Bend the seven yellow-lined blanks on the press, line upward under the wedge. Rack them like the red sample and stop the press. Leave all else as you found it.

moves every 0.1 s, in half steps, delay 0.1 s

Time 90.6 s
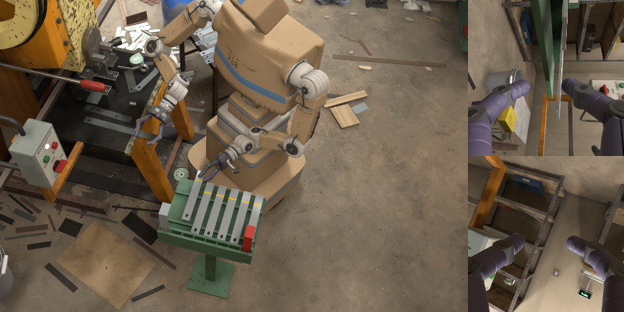C556 R424889529444541428583533455042t500470646i500529647e431865631 L484916500426511434492401492032t500524646i500476646e579889528

L498504498498510502500t500495500i500504501
L498502496496518504500
L498502496494526506500t500495500i500505500
L498502496495530508500t500495500i500506500
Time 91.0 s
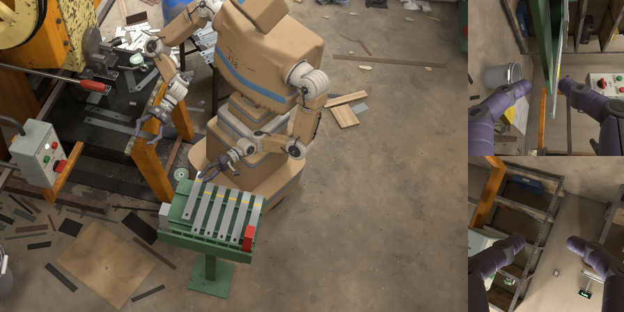C556 R424889529444541428583533455042t500470646i500529647e431865631 L484916500420508440494400495025t500520646i500479647e581888525

L498502494495532508500t500495500i500506500
L498502494496530506500t500495500i500505500
L500502496496522506500t500495500i500506500
L500502498496516504500t500495500i500506500
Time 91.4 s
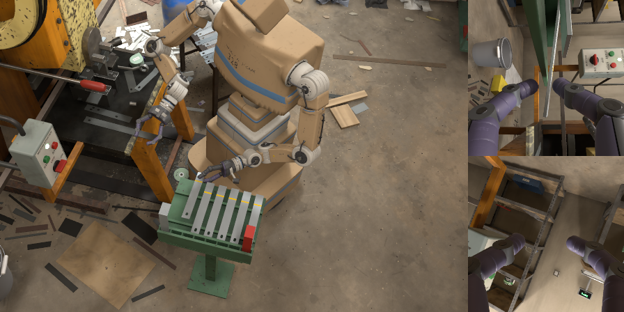C556 R424889529444541428583533455042t500470646i500529647e430865631 L484916499409502458499400499013t500514646i500485647e586885514

Lt500495500i500506500
L498502498500504500500t500495500i500506500
Lt500495500i500506500
Lt500495497i500508496
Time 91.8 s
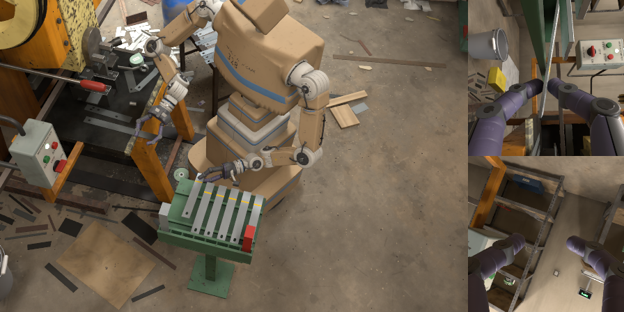C556 R424889529444541428583533455042t500470646i500529647e430865632 L484916499407500464500400500001t500509646i500491647e587883511

Lt500484491i500524486
L496500500t500475483i500537473
L496494500t500472482i500539470
L496486502i500539471
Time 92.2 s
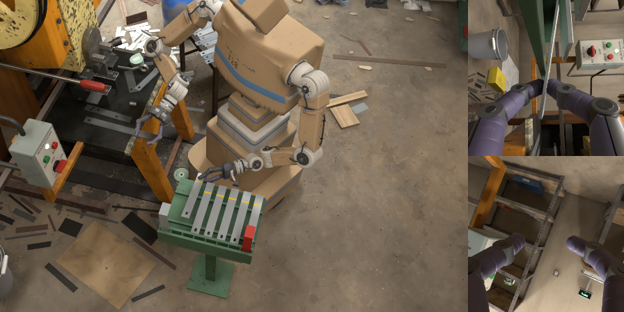C556 R424889529444541428583533455042t500470646i500529647e430865632 L484916499407500464500400500000t500506645i500493646e587883511

L498470500
L496452500
L490434499502502500500
L486422497502506502500
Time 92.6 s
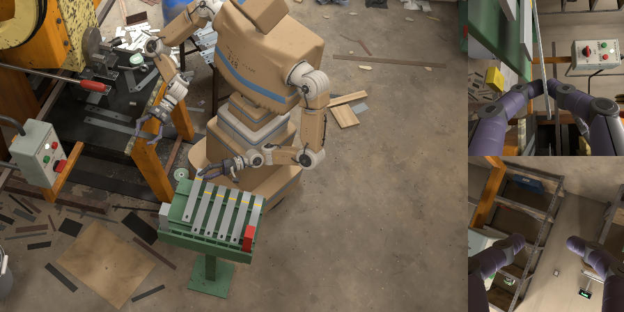C556 R424889529444541428583533455042t500470646i500529647e430865632 L483908500407500464500400500000t500506645i500493646e589881508

L477416492504514502500
L469418488508520501500
L461428485512526503500
L454432482516528503500
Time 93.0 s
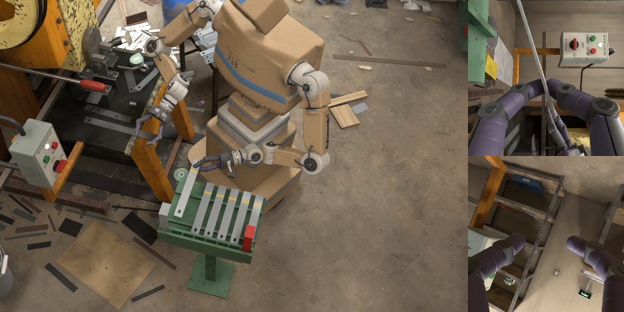C556 R424889529444541428583533455042t500470646i500529647e430865632 L478891498403501474500400494000t500507645i500494646e591874497

L450438478522526500500
L446442474526522496500e489434443
L446450474530516494500e484442453
L446452474533508491500e481452465
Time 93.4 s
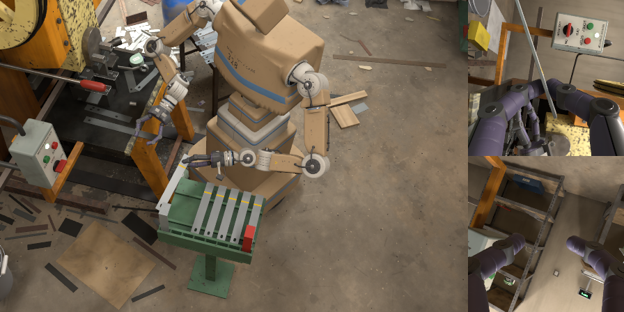C556 R424890529444541428583533455042t500470646i500529647e430865632 L468878494400505492497403478000t500507645i500494646e588862485

L448456474535498489500e480460474
L450458476535494487500
L454464478535490485500
L454464476535488485500
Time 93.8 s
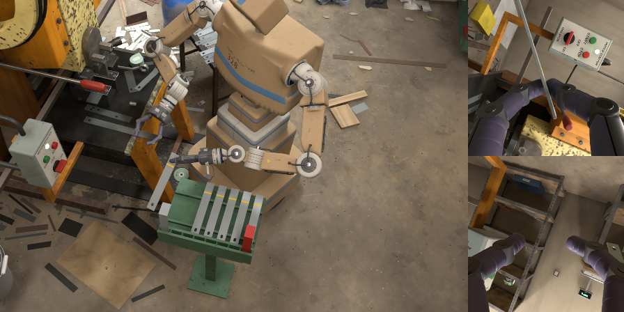C556 R424889529444541428583533455042t500470646i500529647e430865632 L458868489401515493490412453000t500507645i500494645e580854479

L454464478535488485500
L454464478535490485500
L456466479535490485500
L454466480535488485500
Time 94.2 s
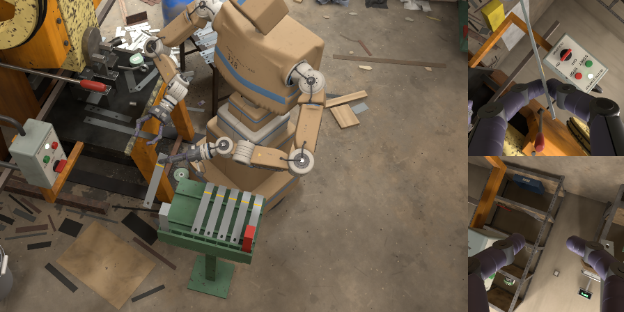C556 R424889529444541428583533455042t500470646i500529647e430865631 L449861484404527490486428432000t500507645i500494645e569846477

L457468483535486487500
L457472489535486489500
L459478495535486491500
L462482501536484493500
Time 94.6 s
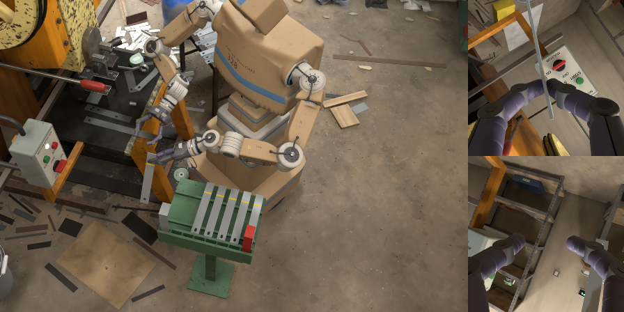C556 R424889529444541428583533455042t500470646i500529647e430865631 L440855481408538490488450414000t500506645i500494645e557838477

L465486509536482495500
L469490515534480497500
L472496522532480499500
L474498528532478501500
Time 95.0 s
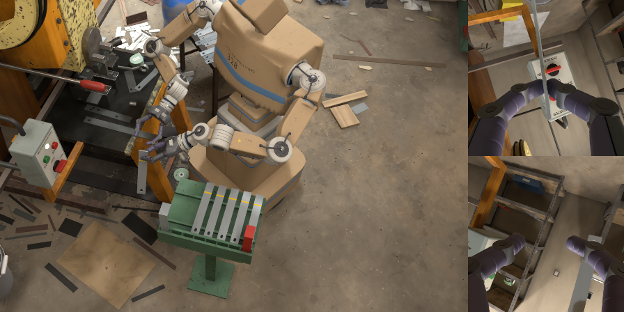C556 R424889529444541428583533455042t500470646i500529647e430865631 L434852482410543489498471404000t500506645i500494646e547835481

L474502532532478501500
L476506532532478503500
L477506534532476503500
L477506536532476503500
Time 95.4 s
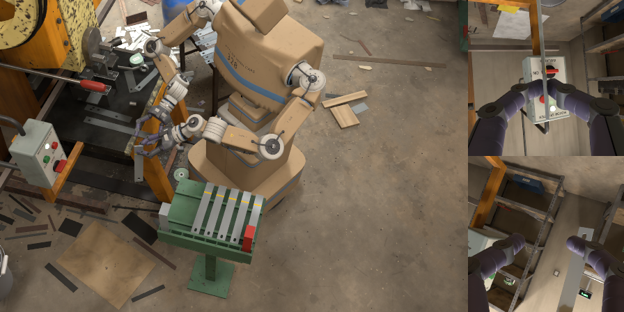C556 R424889529444541428583533455042t500470646i500529647e430865631 L429852489412545485516498401000t500506645i500494646e541837486

L477506538530478504500
L477506538530478504500
L477506536533476505500
L477506536533476505500
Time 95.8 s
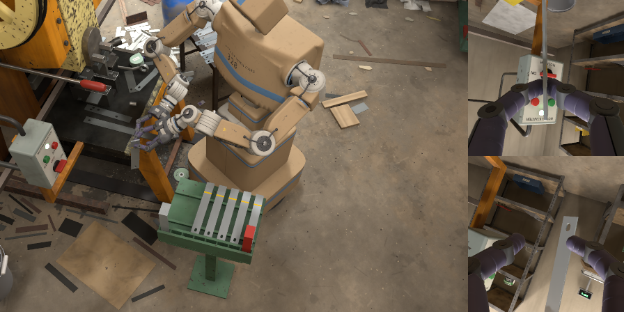C556 R424889529444541428583533455042t500470646i500529647e430865631 L425853497414547481532521407000t500506645i500494646e534840493

L479506534530478504500
L479504534528480504500
L480506530524482502500
L482506524520484502500
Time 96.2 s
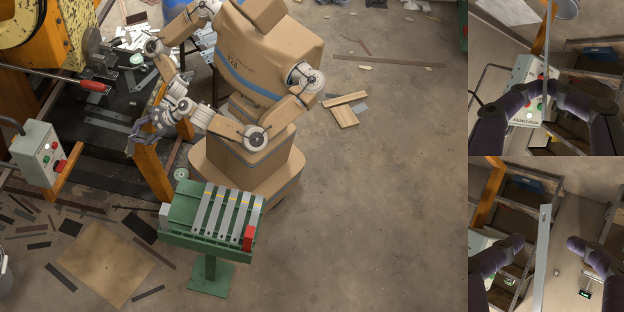C556 R424889529444541428583533455042t500470646i500529647e430865631 L421854504416549478545541421000t500506645i500494646e528843500

L487504515514490503500
L491502509508496501500
L494502502504498500500
hold
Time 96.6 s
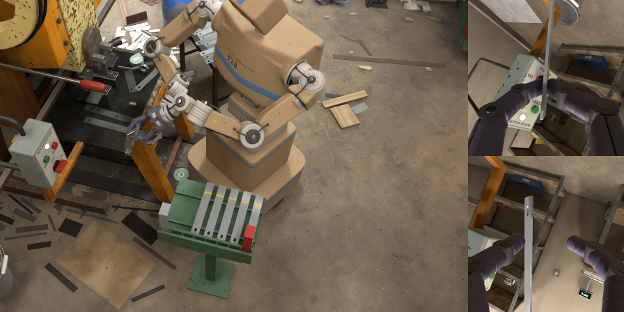C556 R424889529444541428583533455042t500470646i500529647e430865631 L420854507417550477549548428000t500506645i500494646e526843504

hold
hold
hold
L494502502
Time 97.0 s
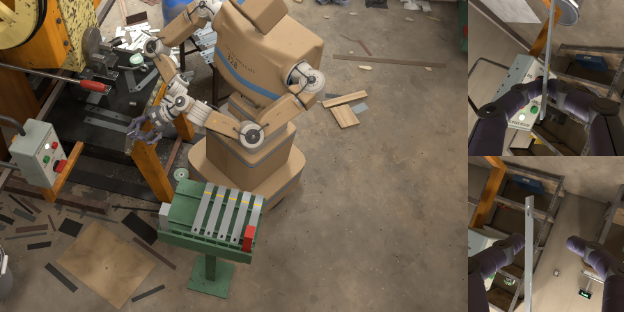C556 R424889529444541428583533455042t500470646i500529647e430865631 L420854507417550477550548428000t500506645i500494646e525843504

hold
hold
hold
hold
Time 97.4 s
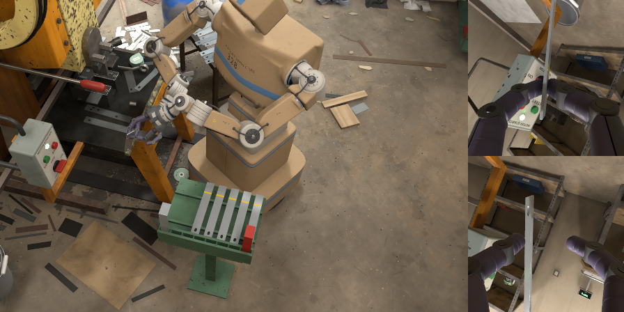C556 R424889529444541428583533455042t500470646i500529647e430865631 L420854507417550477550548428000t500506645i500494646e525843505

hold
hold
hold
hold
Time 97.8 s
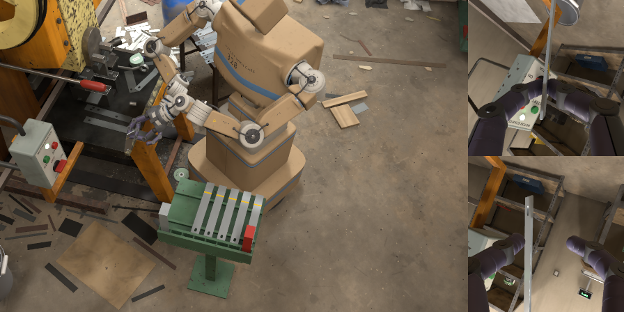C556 R424889529444541428583533455042t500470646i500529647e430865631 L420854507417550477550548428000t500506645i500494646e525843505

hold
hold
hold
hold
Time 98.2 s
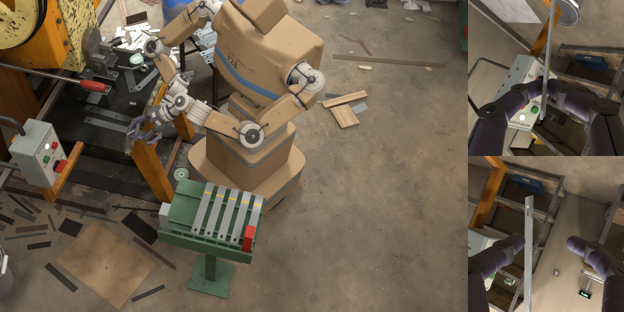C556 R424889529444541428583533455042t500470646i500529647e430865631 L420854507417550477550548428000t500506645i500494646e525843505

R487506493500506502500t500505500i500495500
R477510488498514504500
R468514480496522506500t500505500i500495500
R462516475495526508500t500505500i500495500
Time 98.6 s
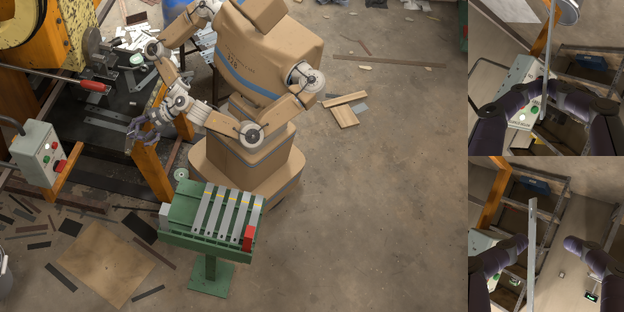C556 R421890528438539432579534449034t500475646i500525647e431865628 L420854507417550477550548428000t500506645i500494646e525843505

R460516475496522506500t500505500i500495500
R458514475498516504500t500505500i500495500
R464514481t500505500i500495500
R473512486t500505500i500495500
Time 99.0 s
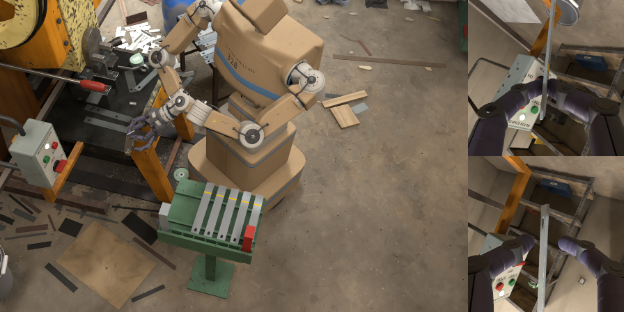C556 R414893523428535440569536438023t500481646i500520647e437866618 L420854507417550477550548428000t500506645i500494646e525843505

R481510491t500505500i500495500
R488506495t500505500i500495500
Rt500505500i500495500
Rt500505500i500495500
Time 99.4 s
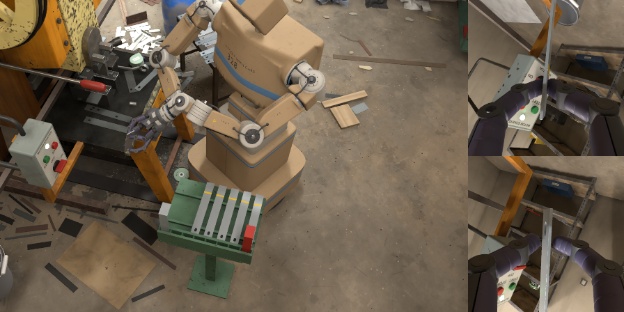C556 R411894521428535440569536438011t500487646i500514647e437867618 L420854507417550477550548428000t500506645i500494646e525843505

R496504500t500505500i500495500
Rt500505500i500495500
Rt500505500i500495500
Rt500505498i500492497
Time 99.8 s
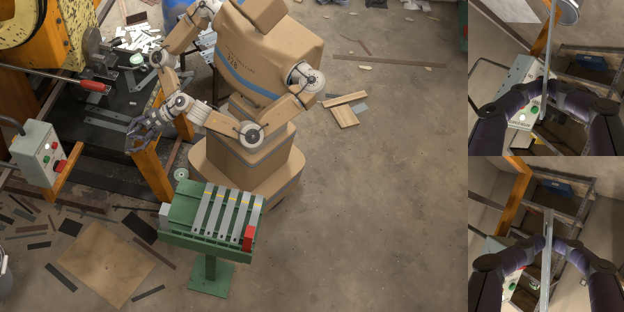C556 R411894521428535440569536438001t500492646i500510647e437867618 L420854507417550477550548428000t500506645i500494646e525843505

Rt500515491i500476486
Rt500525484i500463474
Rt500527482i500460470
Rt500527482
